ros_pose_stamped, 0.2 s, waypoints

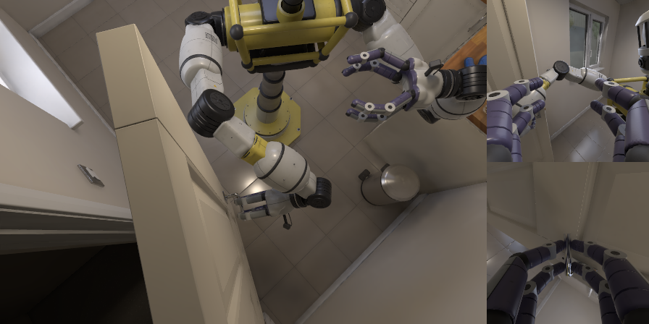R 766 -267 1017, 1 -83 -56, 22 -54 81, 10, tips 29 -17 233, 29 18 234, -29 17 234, -29 -18 234. L 482 112 1437, -12 -99 -7, -99 12 -4, 118, tips 29 74 235, 29 -70 235, -29 -70 235, -29 70 235. Camera 870 -263 2232, -24 2 -97, 12 99 -1
right_pose: {position: {x: 0.7662, y: -0.2672, z: 1.0174}, orientation: {x: 0.877, y: 0.099, z: -0.049, w: 0.467}}
right_gripper: {position: 0.0096}
right_thumb: {thumb_x: 0.0294, thumb_y: -0.0170, thumb_z: 0.2333}
right_index: {index_x: 0.0295, index_y: 0.0182, index_z: 0.2344}
right_middle: {middle_x: -0.0295, middle_y: 0.0170, middle_z: 0.2339}
right_ring: {ring_x: -0.0295, ring_y: -0.0177, ring_z: 0.2336}
left_pose: {position: {x: 0.4822, y: 0.1117, z: 1.4366}, orientation: {x: 0.472, y: -0.558, z: 0.463, w: 0.501}}
left_gripper: {position: 0.1182}
left_thumb: {thumb_x: 0.0295, thumb_y: 0.0740, thumb_z: 0.2348}
left_index: {index_x: 0.0295, index_y: -0.0698, index_z: 0.2346}
left_middle: {middle_x: -0.0295, middle_y: -0.0698, middle_z: 0.2346}
left_ring: {ring_x: -0.0295, ring_y: 0.0698, ring_z: 0.2346}

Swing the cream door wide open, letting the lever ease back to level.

right_pose: {position: {x: 0.7641, y: -0.2172, z: 1.0215}, orientation: {x: 0.884, y: 0.049, z: -0.031, w: 0.465}}
right_gripper: {position: 0.0000}
right_thumb: {thumb_x: 0.0295, thumb_y: -0.0029, thumb_z: 0.2273}
right_index: {index_x: 0.0295, index_y: -0.0075, index_z: 0.2233}
right_middle: {middle_x: -0.0295, middle_y: -0.0062, middle_z: 0.2236}
right_ring: {ring_x: -0.0295, ring_y: 0.0030, ring_z: 0.2244}
left_pose: {position: {x: 0.4820, y: 0.1119, z: 1.4363}, orientation: {x: 0.473, y: -0.558, z: 0.464, w: 0.500}}
left_gripper: {position: 0.1198}
left_thumb: {thumb_x: 0.0295, thumb_y: 0.0726, thumb_z: 0.2350}
left_index: {index_x: 0.0295, index_y: -0.0726, index_z: 0.2347}
left_middle: {middle_x: -0.0295, middle_y: -0.0726, middle_z: 0.2347}
left_ring: {ring_x: -0.0295, ring_y: 0.0725, ring_z: 0.2347}
